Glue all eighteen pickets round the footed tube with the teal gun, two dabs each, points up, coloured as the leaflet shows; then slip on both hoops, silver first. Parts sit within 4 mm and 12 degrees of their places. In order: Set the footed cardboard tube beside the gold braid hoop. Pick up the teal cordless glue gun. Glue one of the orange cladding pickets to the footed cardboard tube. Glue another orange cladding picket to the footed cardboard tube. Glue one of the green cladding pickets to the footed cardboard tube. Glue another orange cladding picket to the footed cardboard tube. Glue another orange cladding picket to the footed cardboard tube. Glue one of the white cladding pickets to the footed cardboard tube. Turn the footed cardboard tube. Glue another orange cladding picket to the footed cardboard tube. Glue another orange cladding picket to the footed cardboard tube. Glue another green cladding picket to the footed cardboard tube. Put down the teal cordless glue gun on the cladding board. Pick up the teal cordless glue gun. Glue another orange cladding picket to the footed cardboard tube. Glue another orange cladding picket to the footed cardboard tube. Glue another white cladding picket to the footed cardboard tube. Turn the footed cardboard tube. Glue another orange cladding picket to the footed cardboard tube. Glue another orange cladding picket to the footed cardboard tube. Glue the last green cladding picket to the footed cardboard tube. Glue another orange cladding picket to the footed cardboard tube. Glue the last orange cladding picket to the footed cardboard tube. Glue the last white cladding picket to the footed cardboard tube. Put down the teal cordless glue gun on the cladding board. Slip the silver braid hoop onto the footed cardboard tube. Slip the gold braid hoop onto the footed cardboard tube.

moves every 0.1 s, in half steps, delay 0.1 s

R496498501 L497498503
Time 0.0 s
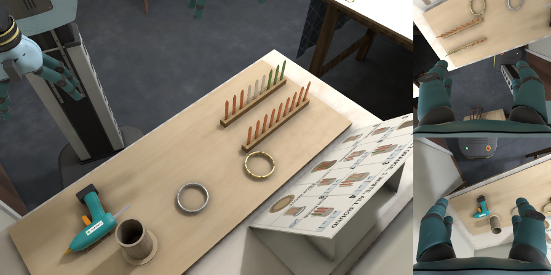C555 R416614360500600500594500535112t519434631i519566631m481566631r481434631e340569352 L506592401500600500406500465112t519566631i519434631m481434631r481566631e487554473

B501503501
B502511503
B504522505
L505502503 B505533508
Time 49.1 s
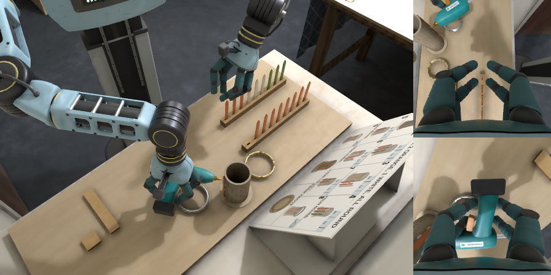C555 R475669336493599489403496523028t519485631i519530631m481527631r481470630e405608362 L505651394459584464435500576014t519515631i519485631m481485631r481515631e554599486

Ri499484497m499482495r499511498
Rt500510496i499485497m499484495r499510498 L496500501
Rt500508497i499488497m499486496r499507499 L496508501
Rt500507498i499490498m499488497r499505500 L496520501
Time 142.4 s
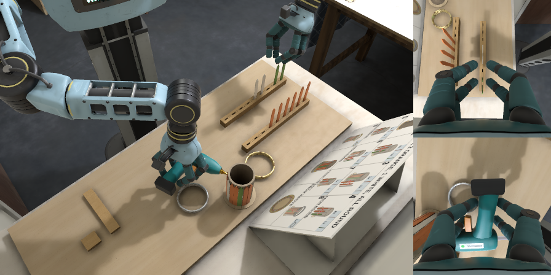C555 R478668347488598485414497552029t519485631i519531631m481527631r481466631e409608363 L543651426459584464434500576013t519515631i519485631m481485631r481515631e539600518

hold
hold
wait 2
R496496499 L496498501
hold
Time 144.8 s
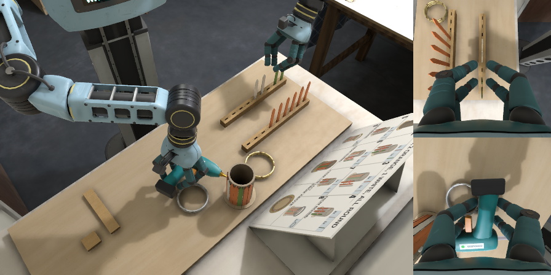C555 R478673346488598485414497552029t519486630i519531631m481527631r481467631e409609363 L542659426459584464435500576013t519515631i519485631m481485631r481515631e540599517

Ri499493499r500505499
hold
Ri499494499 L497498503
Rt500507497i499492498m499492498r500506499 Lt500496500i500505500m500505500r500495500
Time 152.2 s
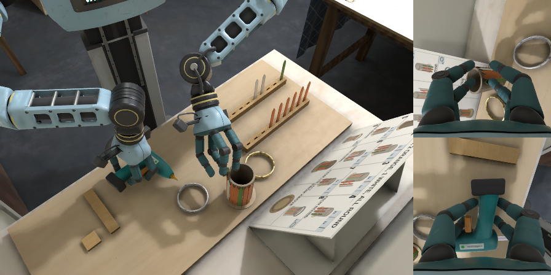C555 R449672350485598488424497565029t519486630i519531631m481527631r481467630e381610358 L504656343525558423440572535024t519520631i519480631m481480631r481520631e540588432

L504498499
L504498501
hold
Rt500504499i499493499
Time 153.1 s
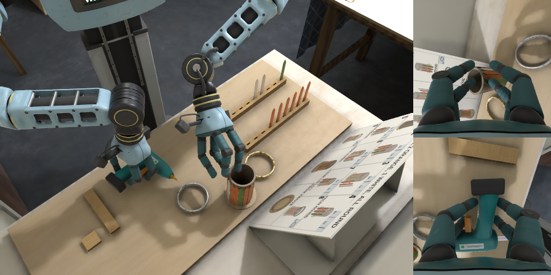C555 R449672349484598488427497569029t519485631i519531631m481527631r481467630e381610358 L504654343523560423439570537019t519518631i519482631m481482631r481518631e542586434

R480496484500546500500 L534470568523514530500t500496499i500507498m500507498r500492498e550458591
R482496484500546500500 L556486582526516531500t500499500i500501500m500501500r500499500e552464611
R482496484500544500500 L565494584526516533500
R480496484500546500500 L566496583526516533500e537490617
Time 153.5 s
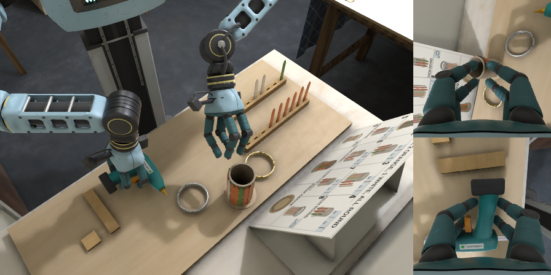C555 R445672346482598493449497586029t519485631i519531631m481527631r481467630e379611358 L510650355506572431433554551012t519515631i519486631m481486631r481514631e551580451

R480496484500546500500 L566498583526516533500e528504613
R479496482499546502500 L566498583528516533500e520520604
R479496482499544502500 L566500581529516534500e513530593
R479496482500544500500 L566500581529516534500e506528581
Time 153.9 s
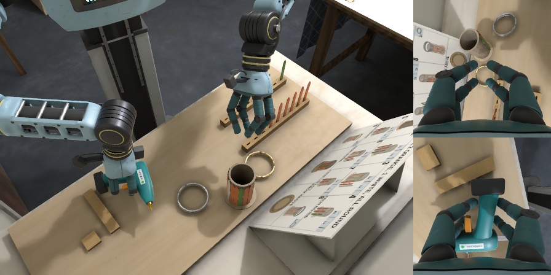C555 R442671343480598498474497597029t519485631i519531631m481527631r481467630e378611358 L521650369486582444430531564014t519515631i519485631m481485631r481515631e555583470

R477496483500546500500 L566500581526516533500
R477496483500546500500 L560500574524516531500
R477496483498546500500 L550500564520514526500
R479496482500546500500 L530500542515510519500
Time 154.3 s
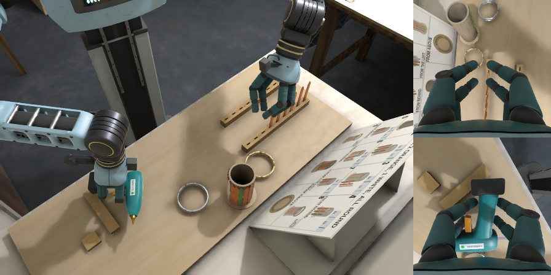C555 R439671341480598503498497600029t519485631i519531631m481527631r481467630e376612358 L531651381468584457431510572014t519515631i519485631m481485631r481515631e555586479

R479496482500546500500 L515498521
R477496481500546500500
R476498483500546500500
R477498483500546500500
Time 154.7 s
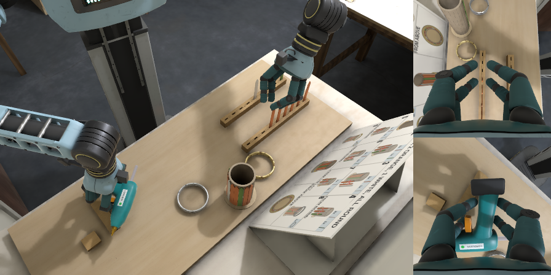C555 R435671337481598509529497596029t519485631i519531631m481527631r481467630e373612358 L535651386459584464434500575014t519515631i519485631m481485631r481515631e555587481

R478496485500546500500
R477496483499544502500
R477496483499544502500
R479500482500544500500
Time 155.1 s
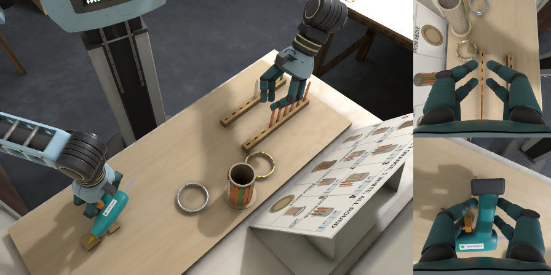C555 R432671334484598514554497584029t519485631i519531631m481527631r481467630e371613359 L535651387459584464434500575014t519515631i519485631m481485631r481515631e555587481

R479504482500544500500
R477518483500540500500 L497500503
R477534483498532500500
R483546490498520500500
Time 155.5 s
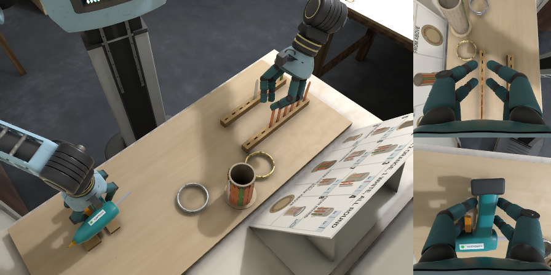C555 R429672331487598518572497570029t519485631i519531631m481527631r481467630e369613359 L535651386459584464434500575014t519515631i519485631m481485631r481515631e555587481

R490546494 L499498502
R496534501
Rt500503499i500495499m500496499r500503500
Rt500501500i500498500m500499500r500501500
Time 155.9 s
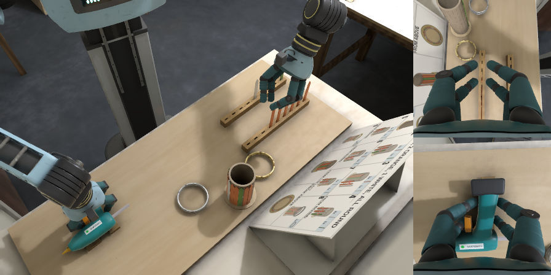C555 R427679330489598518578497563029t519485631i519530631m481526631r481466630e369616360 L535651387459584464434500575014t519515631i519485631m481485631r481515631e555587481

R498508500t500499500i500501500m500502501r500499500
Rt500497500i500504500m500505501r500498500
Rt500495500i500506500m500507501r500496500
R498506500500500502500t500475499i500516500m500520501r500484500
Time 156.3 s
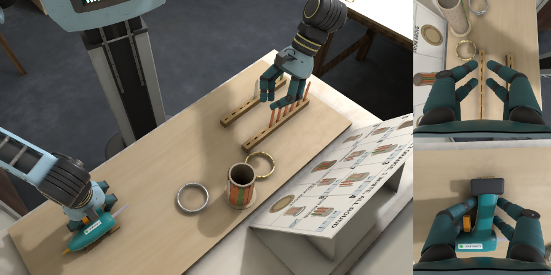C555 R427679330489598518577497563033t519483631i519532631m481526630r481463631e369616360 L535651387459584464434500575014t519515631i519485631m481485631r481515631e555587481

Rt500472500i500518500m500529500r500476499
Rt500479500i500511500m500526499r500483500
Ri500502500m500507500r500486499
Rm500496500
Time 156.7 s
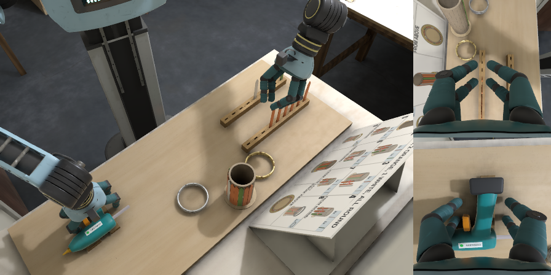C555 R427680329488598518578498563075t519457631i519548631m481550631r481445631e369616360 L535651387459584464434500575014t519515631i519485631m481485631r481515631e555587481

hold
Rm500495500r500501500
Rr500505501
hold
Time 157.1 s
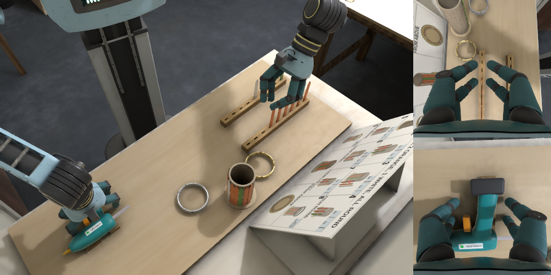C555 R427680329488598518578498563076t519454631i519546631m481547631r481440630e369616360 L535651387459584464434500575014t519515631i519485631m481485631r481515631e555587481

hold
Rr500504500
hold
Rr500504500
hold
hold
hold
Rr500501501
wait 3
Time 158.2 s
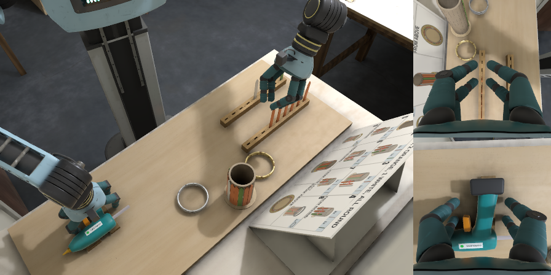C555 R427680330488598518577498563076t519454631i519546631m481546631r481446632e369616360 L535651387459584464434500575014t519515631i519485631m481485631r481515631e555587481

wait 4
Rr500501500
Rr500501500
Rr500500501
Rr500500501
R499498502499498496500r500499500
R498498500497498495500
R498496500496498493500r500500499
R498494500494498493500r500502499
R498494500494498493500r500505500
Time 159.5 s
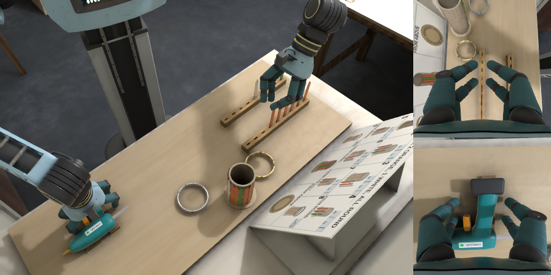C555 R427680329491598516577497564076t519454631i519546631m481546631r481445631e367616361 L535651387459584464434500575014t519515631i519485631m481485631r481515631e555587481

R498494500494496493500r500507500
Rr500507500
hold
R499498502r500503500
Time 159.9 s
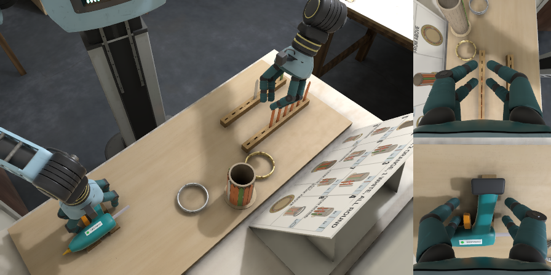C555 R427679329494599513575496566076t519454631i519546631m481546631r481451631e365615361 L535651387459584464434500575014t519515631i519485631m481485631r481515631e555587481

hold
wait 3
Rt499504500i500496500m500495500r500505500
hold
Rt500504500i500496500m500495500r500505500
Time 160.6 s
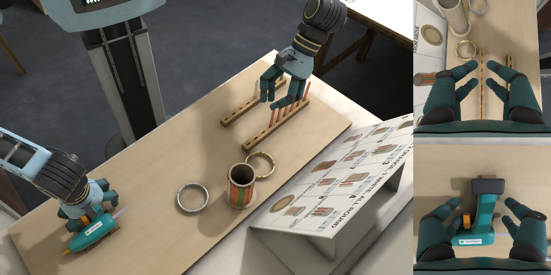C555 R427679329494599513575496566074t519455631i519546631m481545631r481455631e365615361 L535651387459584464434500575014t519515631i519485631m481485631r481515631e555587481

Rt500504500i500496500m500495500r500505500
Rt500504500i500496500m500495500r500505500
Rt500504500i500496500m500495500r500505500
Rt500505500i500496500m500495500r500499500
